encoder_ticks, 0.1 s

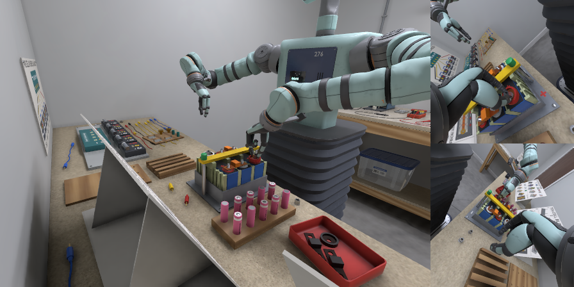R joints 33 63 -23 115 121 -90 -8, 391 -214 206, 0 0 -100, 17 99 0, 15, tips 13 20 104, 13 58 105, 5 36 62. L joints 70 53 -82 115 95 -47 -1, 370 52 125, 0 1 -100, -8 100 1, 1, tips 13 -30 104, 13 -51 105, 5 -37 56. Torso joints 353. Base. Camera 831 476 378, -55 -76 -34, -81 58 2
2424,2761,1781,3362,3428,1023,1954,15,13,20,104,13,58,105,5,36,62,2840,2654,1118,3351,3133,1515,2041,1,13,-30,104,13,-51,105,5,-37,56,353,0,0,2048

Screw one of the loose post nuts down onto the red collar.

2426,2761,1781,3361,3429,1022,1954,15,13,20,104,12,58,105,5,36,63,2842,2595,1154,3221,3463,1342,1612,0,14,-43,99,15,-37,99,5,-37,54,353,0,0,2048
